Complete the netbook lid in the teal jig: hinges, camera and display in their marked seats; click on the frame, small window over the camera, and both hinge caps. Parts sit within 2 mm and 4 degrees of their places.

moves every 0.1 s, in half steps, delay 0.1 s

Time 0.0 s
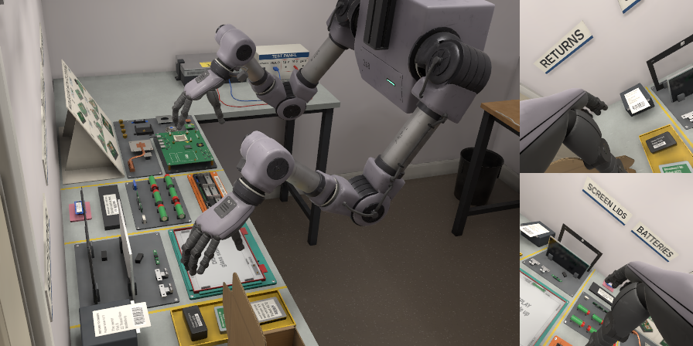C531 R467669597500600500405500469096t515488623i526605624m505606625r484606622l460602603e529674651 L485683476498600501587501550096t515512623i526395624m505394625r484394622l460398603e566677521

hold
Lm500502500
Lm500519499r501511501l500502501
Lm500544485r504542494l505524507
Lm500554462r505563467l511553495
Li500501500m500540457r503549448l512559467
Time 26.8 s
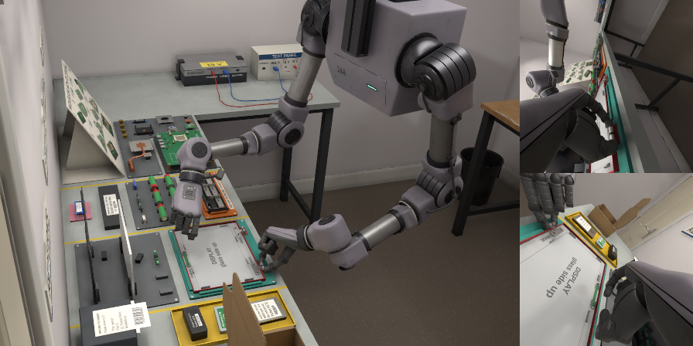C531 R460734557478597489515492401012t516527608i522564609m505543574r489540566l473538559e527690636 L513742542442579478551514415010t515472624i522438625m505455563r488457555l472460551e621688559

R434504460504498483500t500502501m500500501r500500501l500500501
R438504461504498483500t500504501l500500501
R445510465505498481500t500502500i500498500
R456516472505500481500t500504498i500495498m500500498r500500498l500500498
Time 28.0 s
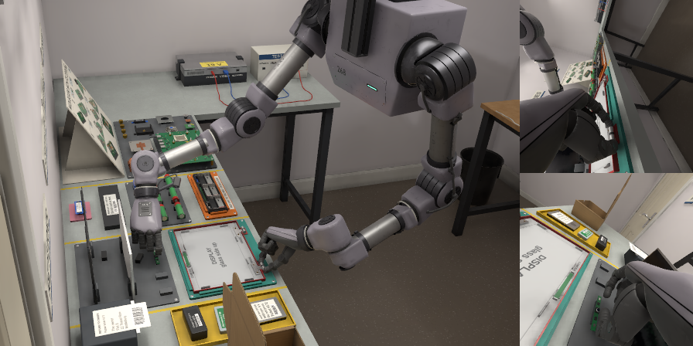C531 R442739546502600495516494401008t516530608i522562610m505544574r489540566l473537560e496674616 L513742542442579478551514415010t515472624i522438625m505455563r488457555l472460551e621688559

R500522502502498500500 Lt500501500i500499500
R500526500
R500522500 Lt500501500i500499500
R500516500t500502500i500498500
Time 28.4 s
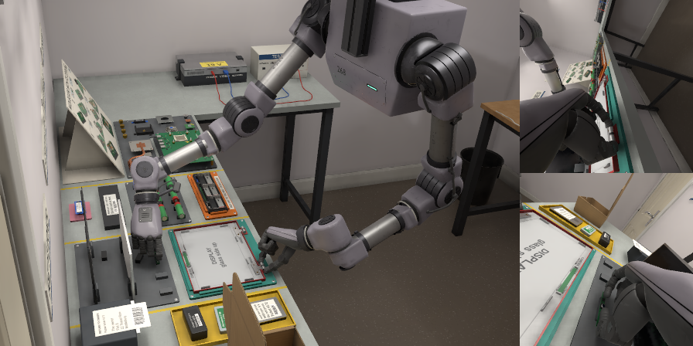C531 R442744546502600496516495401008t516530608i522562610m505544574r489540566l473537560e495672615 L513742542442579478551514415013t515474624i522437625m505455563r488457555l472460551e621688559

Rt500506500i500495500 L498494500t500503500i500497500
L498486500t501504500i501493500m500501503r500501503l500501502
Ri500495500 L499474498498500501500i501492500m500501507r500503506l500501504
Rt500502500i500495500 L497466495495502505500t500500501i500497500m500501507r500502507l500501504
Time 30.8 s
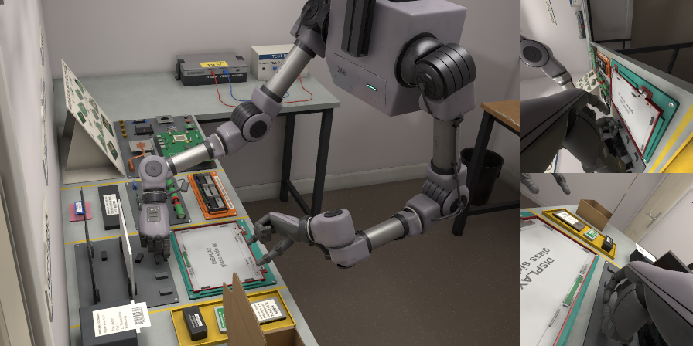C531 R449742545501600496516495401000t516536608i521554609m505545565r488542558l472539553e501677617 L506722530419552473532501405053t515500624i525408625m505457574r489459566l473462559e623689550

R533500494
R513500497
hold
hold
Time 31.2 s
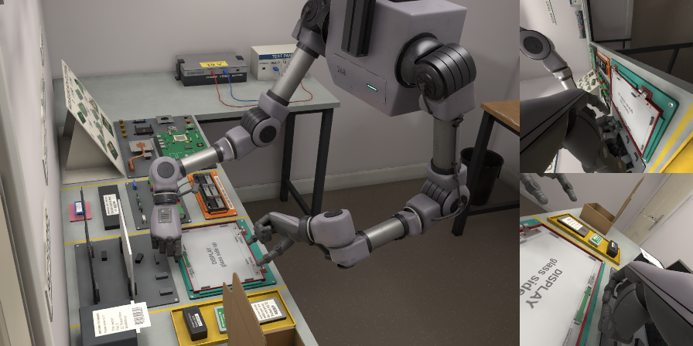C531 R455742544501600496516495401000t516536608i521554609m505545565r488542558l472539553e508681618 L506722530419552473532501405053t515500624i525408625m505457574r489459566l473462559e623689550

hold
R508502502
R517504506
R529506509500500498500
R532508510502500499500
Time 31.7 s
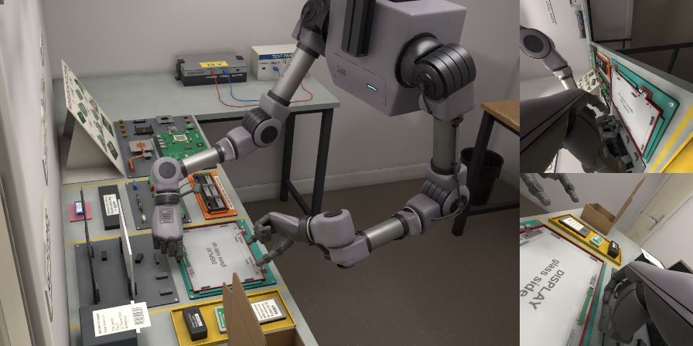C531 R456742545502600495516495401000t516536608i521554609m505545565r488542558l472539553e509682618 L506722530419552473532501405053t515500624i525408625m505457574r489459566l473462559e623689550

R527508507
R517506504
R508506502
R502508500
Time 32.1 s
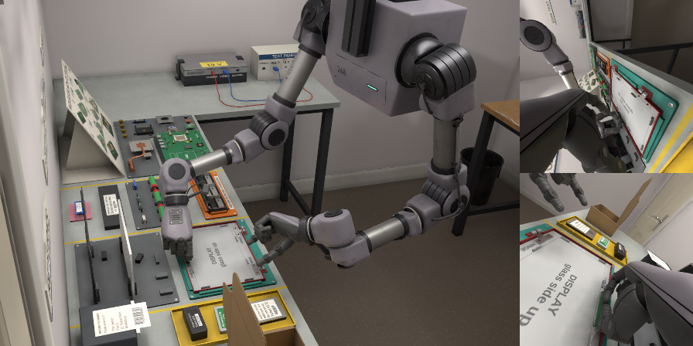C531 R462743546502600497516496401000t516536608i521554609m505545565r488542558l472539553e514685620 L506722530419552473532501405053t515500624i525408625m505457574r489459566l473462559e623689550

R500510500500502498500
R498508500
R498508500500500500500
R500506500
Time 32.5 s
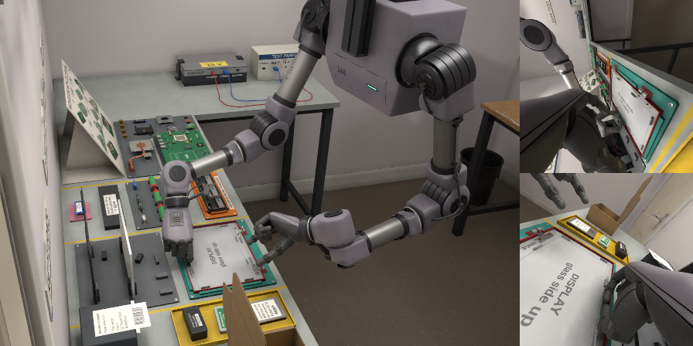C531 R462745546503600497515496401000t516536608i521554609m505545565r488542558l472539553e514685620 L506722530419552473532501405053t515500624i525408625m505457574r489459566l473462559e623689550

hold
hold
hold
Rt500502499i500498499
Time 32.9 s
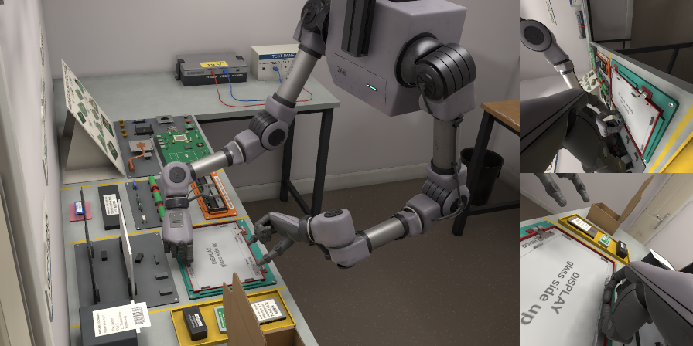C531 R462746546503600497516496401000t516536608i521554609m505545565r488542558l472539553e514685620 L506722530419552473532501405053t515500624i525408625m505457574r489459566l473462559e623689550

Rt500499500i500499500
Ri500501500
Rt500499500
Rt500498500i500503500m500500501r500500501l500500501
Rt500495500i501507500m500499505r500499504l500499503
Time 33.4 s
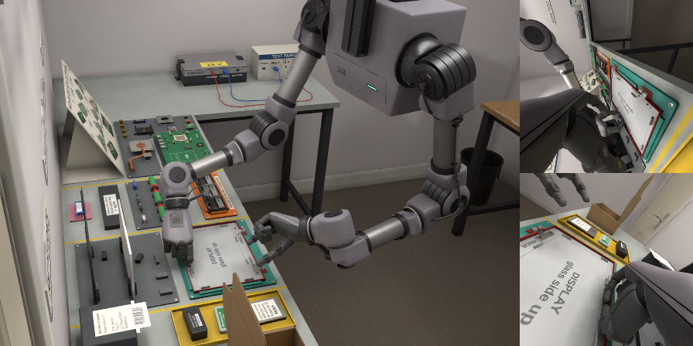C531 R462746546503600497516496401000t516535608i522554609m505545565r488542558l472539553e514685620 L506722530419552473532501405053t515500624i525408625m505457574r489459566l473462559e623689550

Rt500496500m500500506r500499505l500499504
Rt500498500m500500506r500499505l500499504
Rm500500504r500499504l500499503
hold
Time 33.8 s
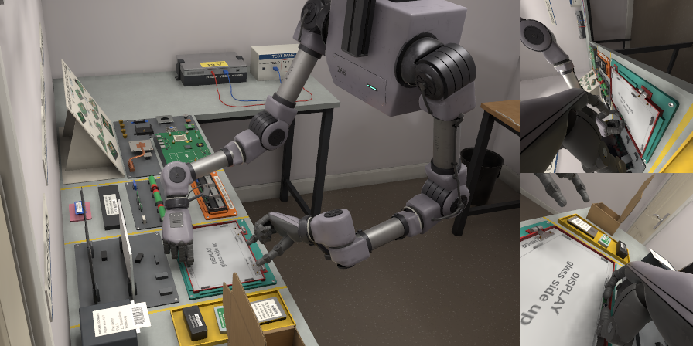C531 R462746546503600497516496401006t515531608i522561609m505544572r489541563l473538557e514685620 L506722530419552473532501405053t515500624i525408625m505457574r489459566l473462559e623689550

R500498500l500500501
R500492500
R500482502m500500501l500500501
R500472506500500502500r500500501
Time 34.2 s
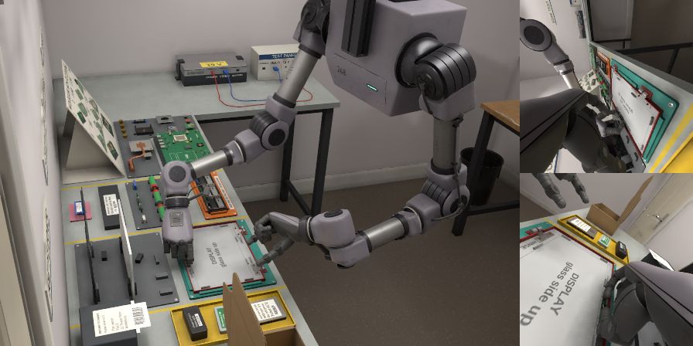C531 R462745546502600497516496401006t515531608i522561609m505544573r489540565l473538559e514685620 L506722530419552473532501405053t515500624i525408625m505457574r489459566l473462559e623689550

R500464515498498510500t500497500i500504500
R503462530497494518500t500493500i501507500
R503462546496492524500t500490502i501510500
R502466556495490530500t500489500i501510500
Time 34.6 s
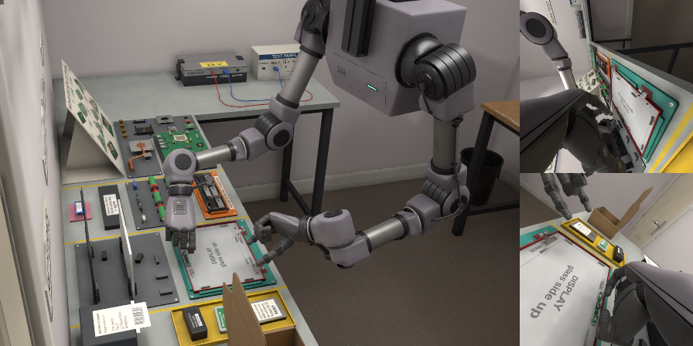C531 R462737551494600495519496402013t515527608i523566609m505544574r489540566l473537559e518687624 L506722530419552473532501405053t515500624i525408625m505457574r489459566l473462559e623689550

R503466561494490533500t500489502i501511502
R505466561494490533500t500489506i501511507
R505466561495490534500t500489511i501509510
R504468557496490532500t500489513i501510513
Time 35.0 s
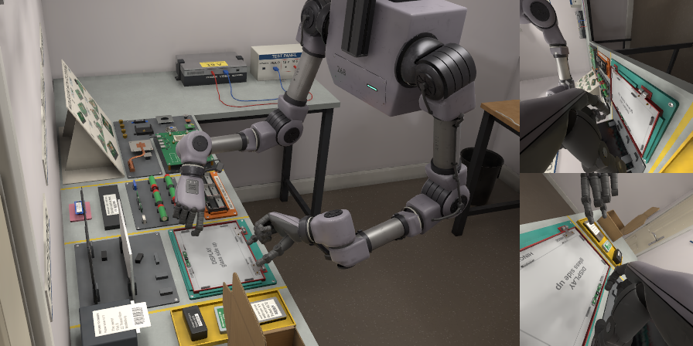C531 R462730563471595490526497404035t515513613i524581615m505544574r489540566l473537559e526690638 L506722530419552474531501405053t515500624i525408625m505457574r489459566l473462559e623689550

R503474546496492526500t500490509
R502482533496494517500i501506504
R499490520498496510500t500497501
hold
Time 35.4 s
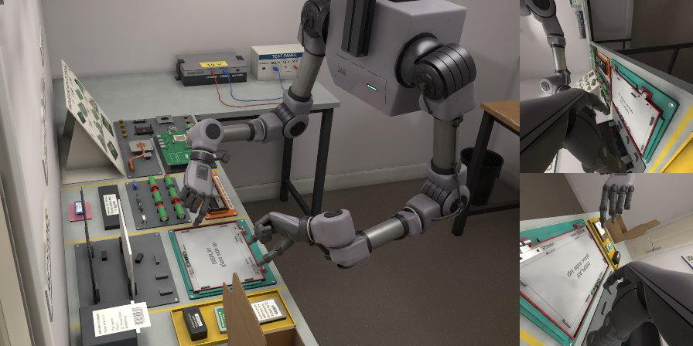C531 R462725571456589485531500405051t515501624i525591626m505544574r489540566l473537559e531690651 L506722530419552474531501405053t515500624i525408625m505457574r489459566l473462559e623689550

R500500500500500502500
L500500500
hold
B504501495
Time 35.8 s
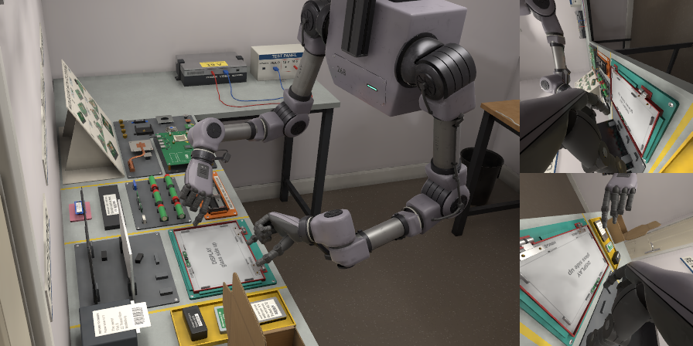C531 R462724572455588485532500405052t515501624i525592626m505544574r489540566l473537559e532690653 L506722530419552473532501405053t515500624i525408625m505457574r489459566l473462559e623689550

B515502481
B529503462
B540503448
B544504443
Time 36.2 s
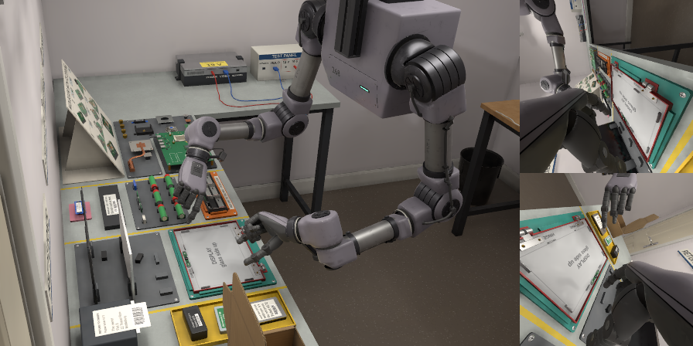C531 R455725576454588488525500403052t515501624i525592626m505544574r489540566l473537559e530690652 L497722531417552479525501403053t515500624i525408625m505457574r489459566l473462559e616689545

B539504450
B528503465
B512501485
R505502503
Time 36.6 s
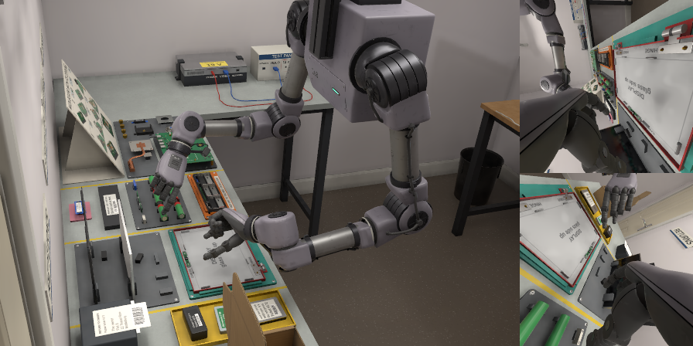C531 R441724584453588494513500401052t515500624i525592626m505544574r489540566l473537559e526690650 L476722534415552490513500401053t515500624i525408625m505457574r489459566l473462559e596689532

hold
hold
hold
hold
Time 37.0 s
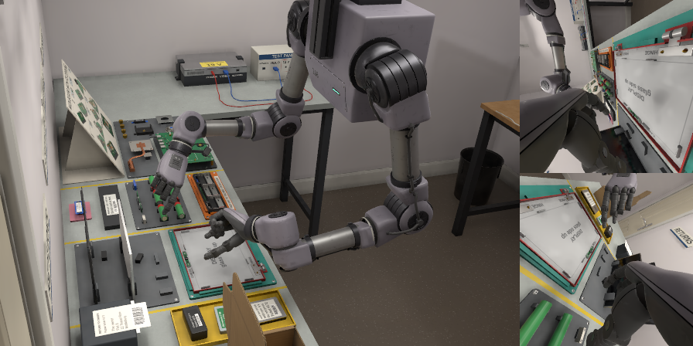C531 R442724584453588494513500401052t515500624i525592626m505544574r489540566l473537559e526690650 L477722534415552490513501401053t515500624i525408625m505457574r489459566l473462559e595689531

hold
R499500498500498502500 L495502497
R496502493497496505500 L487502493501502502500
R493502486493492513500 L480502489501502504500
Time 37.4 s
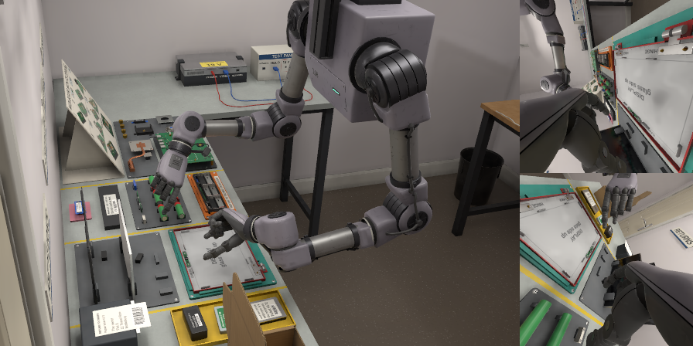C531 R442724584452588493514500401052t515500624i525592626m505544574r489540566l473537559e526690650 L477722534415552490513501401053t515500624i525408625m505457574r489459566l473462559e595689531

R495504480490488516500 L479504486503502505500
R492504475486486521500 L471506482502502507500
R488508472485484525500 L462506478504504509500
R485508469485482527500 L455508474504504509500
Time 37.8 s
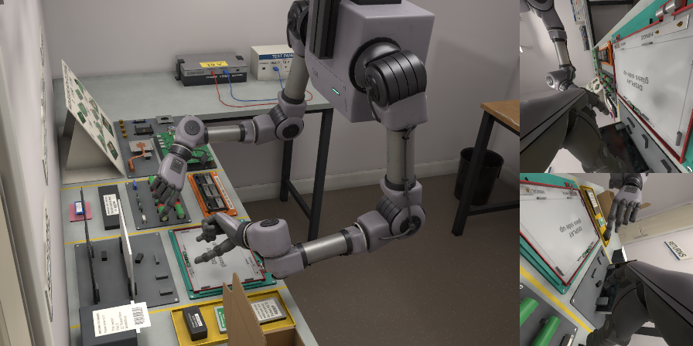C531 R440725579443580482522494403052t515500624i525592626m505544574r489540566l473537559e528690648 L471723531413549492510503401053t515500624i525408625m505457574r489459566l473462559e590691528

R486508467483480527500 L453508474504506509500
R485506469483482527500 L450510471503506511500
R485506469484482529500 L446510470503506511500
R485506469484482529500 L448510470503504511500
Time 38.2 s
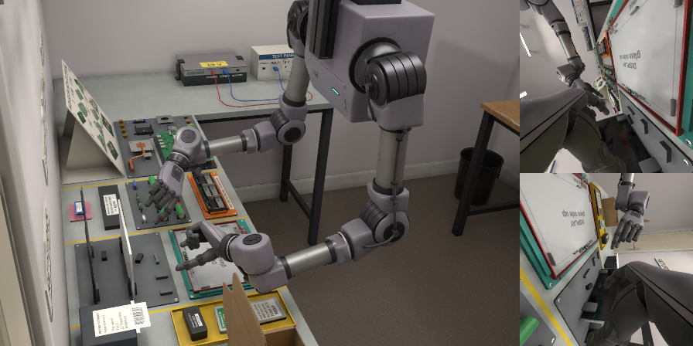C531 R436726572433565465537489408052t515500624i525592626m505544574r489540566l473537559e529691643 L461725526409542498506507400053t515500624i525408625m505457574r489459566l473462559e580692523

R486508467484482529500 L450510471504504509500
R485508469485482527500 L455508474504504509500
R487508470485482527500 L458508477504504509500
R486506474486484523500 L466506481502504507500
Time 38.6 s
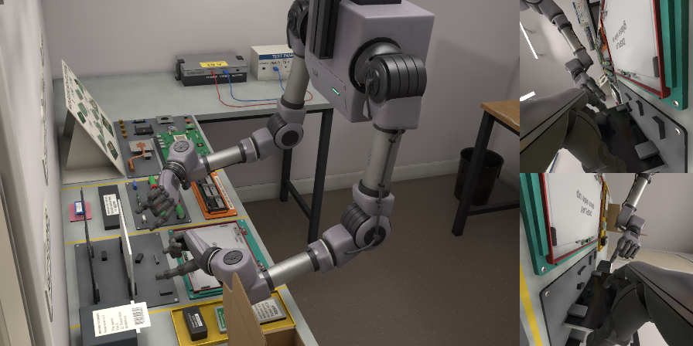C531 R433727565427546450551488415052t515500624i525592626m505544574r489540566l473537559e527692636 L451726520406535502502510401053t515500624i525408625m505457574r489459566l473462559e568692518

R489506479489486520500 L475504485501502504500
R492506483492490515500 L482504489501502504500
R496504491496494509500 L485504492
R497502495 L491502496
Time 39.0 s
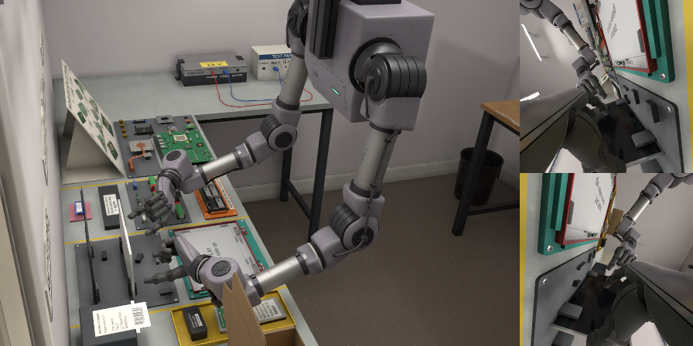C531 R431728561427533440560488420052t515500624i525592626m505544574r489540566l473537559e522691632 L445727517405532504499511401053t515500624i525408625m505457574r489459566l473462559e561691515

hold
hold
R502500500 L502500500502500500500
hold
